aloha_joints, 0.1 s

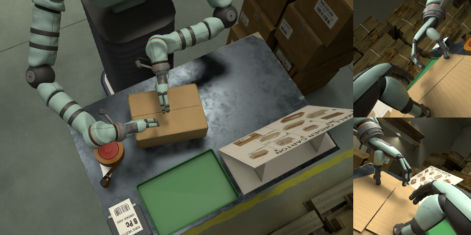R joints 35 41 -29 77 -92 76 104, 484 -149 930, -15 48 -87, 38 84 40, 53, tips 14 4 104, 18 71 105, 4 70 105. L joints 49 19 -73 108 14 -95 107, 439 -64 934, 45 -12 -89, -85 24 -46, 59, tips 13 -6 106, 18 -77 105, 3 -78 105. Torso joints 316. Base. Camera 912 -281 2092, -32 19 -93, 46 89 2
[0.852, 0.340, -1.282, 1.877, 0.244, -1.651, 1.874, 0.74, 0.013, -0.006, 0.106, 0.018, -0.077, 0.105, 0.003, -0.078, 0.105, 0.619, 0.711, -0.502, 1.350, -1.609, 1.334, 1.812, 0.66, 0.014, 0.004, 0.104, 0.018, 0.071, 0.105, 0.004, 0.070, 0.105, 0.316, 0.000, 0.000, 0.000]

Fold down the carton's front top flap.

[0.870, 0.323, -1.237, 1.829, 0.387, -1.642, 1.811, 1.00, 0.015, 0.024, 0.096, 0.017, -0.077, 0.106, 0.003, -0.078, 0.105, 0.622, 0.707, -0.502, 1.337, -1.606, 1.336, 1.799, 0.69, 0.008, 0.002, 0.103, 0.018, 0.070, 0.105, 0.004, 0.070, 0.105, 0.315, 0.000, 0.000, 0.000]
